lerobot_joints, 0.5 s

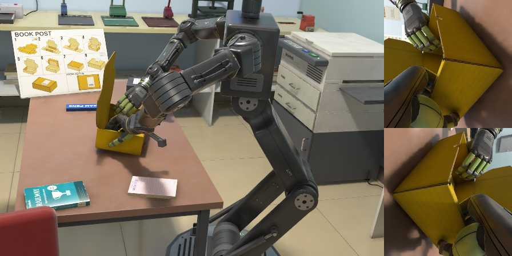R joints 70 50 -109 109 -3 -12 23, 469 -88 46, 66 13 -74, -5 99 13, 20, tips 15 30 123, 19 64 124, 5 65 124, -13 67 122, -27 69 110. L joints 80 54 -126 114 -42 -20 66, 456 138 46, 68 -7 -73, -6 99 -15, 20, tips 15 -29 124, 21 -62 124, 4 -65 125, -13 -67 122, -27 -70 109. Torso joints 433. Base. Camera 138 1577 762, 3 -91 -40, -100 -6 8
{"right_j1.pos": 69.6, "right_j2.pos": 49.8, "right_j3.pos": -109.0, "right_j4.pos": 109.1, "right_j5.pos": -3.2, "right_j6.pos": -12.2, "right_j7.pos": 23.1, "right_grip.pos": 20, "right_thumb_x.pos": 14.5, "right_thumb_y.pos": 29.9, "right_thumb_z.pos": 122.9, "right_index_x.pos": 18.9, "right_index_y.pos": 63.9, "right_index_z.pos": 124.3, "right_middle_x.pos": 4.6, "right_middle_y.pos": 65.0, "right_middle_z.pos": 124.2, "right_ring_x.pos": -12.6, "right_ring_y.pos": 67.1, "right_ring_z.pos": 122.0, "right_little_x.pos": -27.0, "right_little_y.pos": 69.0, "right_little_z.pos": 109.6, "left_j1.pos": 79.7, "left_j2.pos": 54.3, "left_j3.pos": -126.0, "left_j4.pos": 113.7, "left_j5.pos": -41.9, "left_j6.pos": -20.2, "left_j7.pos": 66.0, "left_grip.pos": 21, "left_thumb_x.pos": 15.0, "left_thumb_y.pos": -28.7, "left_thumb_z.pos": 123.9, "left_index_x.pos": 21.0, "left_index_y.pos": -62.4, "left_index_z.pos": 124.0, "left_middle_x.pos": 4.5, "left_middle_y.pos": -64.7, "left_middle_z.pos": 124.5, "left_ring_x.pos": -12.8, "left_ring_y.pos": -67.2, "left_ring_z.pos": 121.9, "left_little_x.pos": -26.7, "left_little_y.pos": -70.4, "left_little_z.pos": 109.4, "t1.pos": 433.4, "forward.pos": 0.0, "left.pos": 0.0, "turn_left.pos": 0.0}

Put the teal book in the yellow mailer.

{"right_j1.pos": 73.2, "right_j2.pos": 49.2, "right_j3.pos": -112.2, "right_j4.pos": 110.3, "right_j5.pos": -0.8, "right_j6.pos": -13.7, "right_j7.pos": 22.7, "right_grip.pos": 29, "right_thumb_x.pos": 14.9, "right_thumb_y.pos": 24.9, "right_thumb_z.pos": 124.3, "right_index_x.pos": 21.0, "right_index_y.pos": 67.8, "right_index_z.pos": 125.4, "right_middle_x.pos": 3.6, "right_middle_y.pos": 68.4, "right_middle_z.pos": 125.0, "right_ring_x.pos": -12.5, "right_ring_y.pos": 69.5, "right_ring_z.pos": 122.0, "right_little_x.pos": -27.1, "right_little_y.pos": 71.5, "right_little_z.pos": 109.6, "left_j1.pos": 83.5, "left_j2.pos": 53.2, "left_j3.pos": -129.2, "left_j4.pos": 114.9, "left_j5.pos": -37.1, "left_j6.pos": -20.9, "left_j7.pos": 63.7, "left_grip.pos": 29, "left_thumb_x.pos": 14.9, "left_thumb_y.pos": -24.8, "left_thumb_z.pos": 123.9, "left_index_x.pos": 21.0, "left_index_y.pos": -67.3, "left_index_z.pos": 125.0, "left_middle_x.pos": 4.5, "left_middle_y.pos": -67.8, "left_middle_z.pos": 125.5, "left_ring_x.pos": -12.8, "left_ring_y.pos": -69.3, "left_ring_z.pos": 121.9, "left_little_x.pos": -27.4, "left_little_y.pos": -71.8, "left_little_z.pos": 108.8, "t1.pos": 433.4, "forward.pos": 0.0, "left.pos": 0.2, "turn_left.pos": 0.0}
